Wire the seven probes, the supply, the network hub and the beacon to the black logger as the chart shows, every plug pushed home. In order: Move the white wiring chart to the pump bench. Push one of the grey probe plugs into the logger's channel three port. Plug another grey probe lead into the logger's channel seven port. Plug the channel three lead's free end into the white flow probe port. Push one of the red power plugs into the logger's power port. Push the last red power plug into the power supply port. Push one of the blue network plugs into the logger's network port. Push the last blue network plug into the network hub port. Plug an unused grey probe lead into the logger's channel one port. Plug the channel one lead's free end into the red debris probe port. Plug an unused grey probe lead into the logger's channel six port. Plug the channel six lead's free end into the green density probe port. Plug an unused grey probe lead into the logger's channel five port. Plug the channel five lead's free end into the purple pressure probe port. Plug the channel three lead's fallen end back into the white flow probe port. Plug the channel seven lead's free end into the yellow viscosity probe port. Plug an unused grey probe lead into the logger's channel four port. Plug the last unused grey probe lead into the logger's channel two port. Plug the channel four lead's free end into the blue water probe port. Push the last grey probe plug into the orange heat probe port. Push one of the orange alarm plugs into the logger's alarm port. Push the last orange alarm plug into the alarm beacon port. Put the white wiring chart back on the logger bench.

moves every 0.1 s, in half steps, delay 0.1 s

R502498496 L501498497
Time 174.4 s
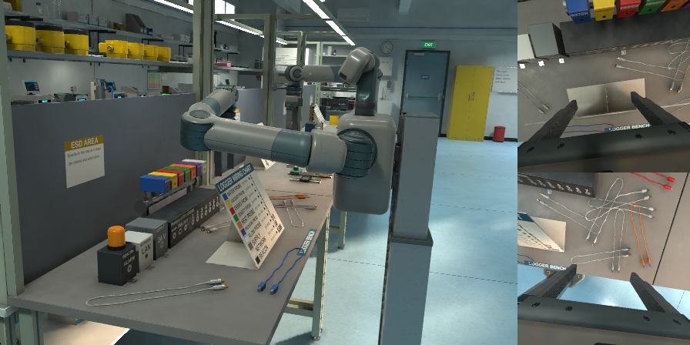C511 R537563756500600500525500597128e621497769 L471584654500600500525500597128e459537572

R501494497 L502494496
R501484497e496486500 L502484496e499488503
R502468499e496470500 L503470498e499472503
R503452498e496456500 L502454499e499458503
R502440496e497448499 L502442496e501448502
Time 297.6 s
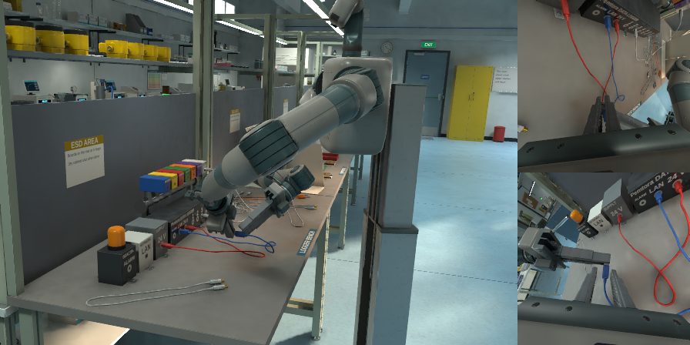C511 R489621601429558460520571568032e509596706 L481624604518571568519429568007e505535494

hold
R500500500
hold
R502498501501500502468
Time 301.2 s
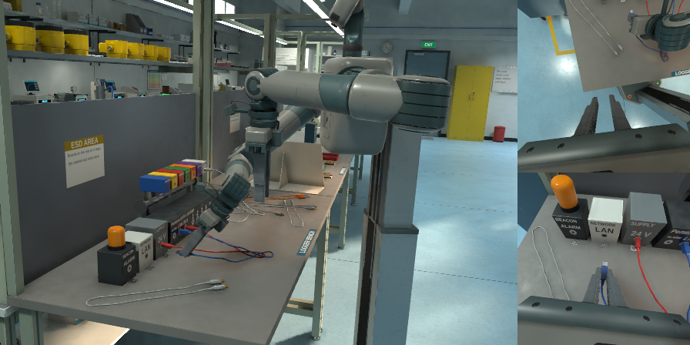C511 R444635585444582512528504596014e489572661 L503569515501600507527493596027e575508467

R432520518 L512482474
R452516515e490486494
R474508509e495490495
R491500505501500502500
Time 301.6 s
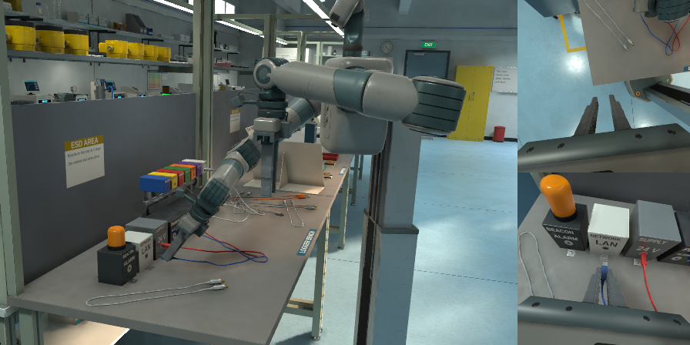C511 R431639587445582515527500596014e488569659 L506565508500600501527500596027e580508468

hold
hold
hold
R487498506
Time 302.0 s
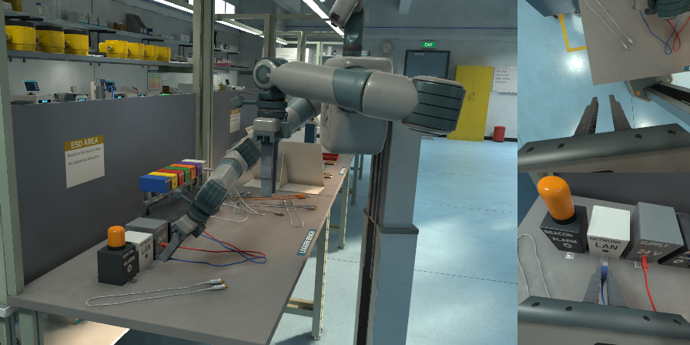C511 R430639587445582516527500596014e488568658 L506565508500600500527500596027e580508468

R471500508
R463498510
R467498509
R473496507
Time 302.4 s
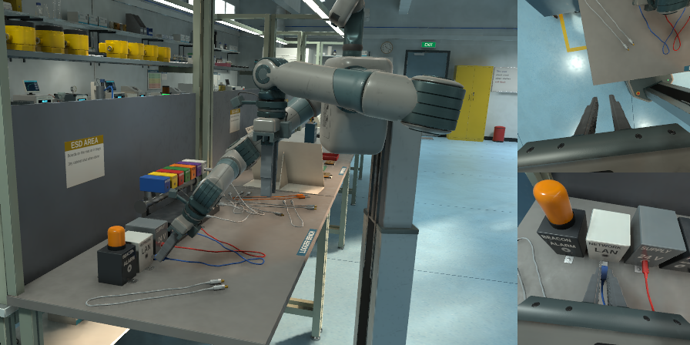C511 R426639588445582516527500596014e487567658 L506565508500600500527500596027e580508468

R477496508
R479496508
R480496510
R476496511
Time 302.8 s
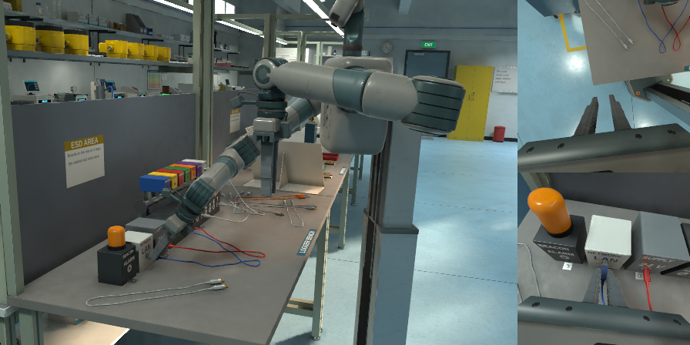C511 R421639589445582515527500596014e486566657 L506565508500600500527500596027e580508468

R476498511
R478498510
hold
hold
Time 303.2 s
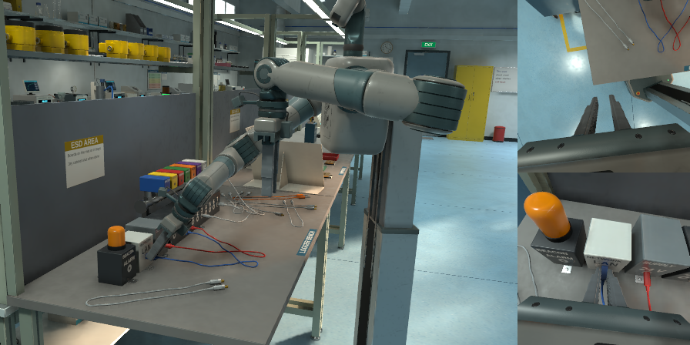C511 R419639590446583515527500596014e486565657 L506565508500600500527500596027e580508467

R491498506
R495498505501500504515
R495498505501500504513
hold
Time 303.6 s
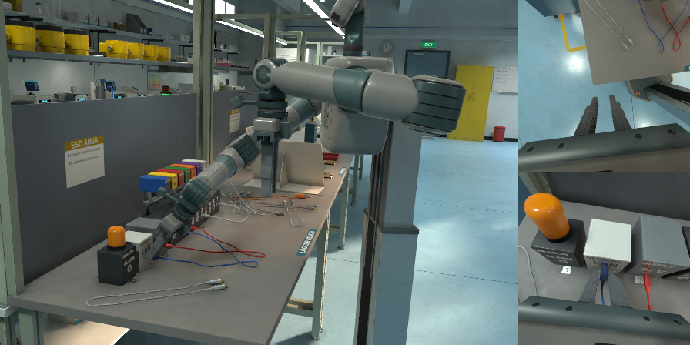C511 R418639590445582516527500596029e486565657 L506565508500600500527500596027e579508467

hold
hold
R504496501
hold
